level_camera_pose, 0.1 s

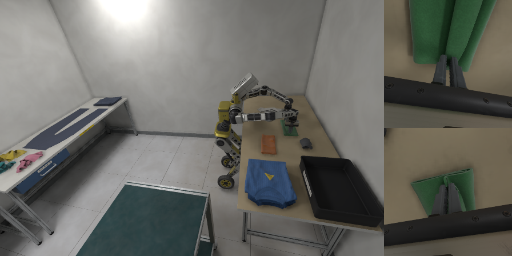R 812 1076 1433, 0 100 0, -96 0 26, 4. L 866 1076 1651, 0 100 0, -96 0 27, 8. Base. Camera 1913, -7 54 84, 99 13 0
R703769608500600500404500526004 L717769663500600500404500527008 B500500500

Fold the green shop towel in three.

R703769608500600500404500526044 L717769663500600500404500527048
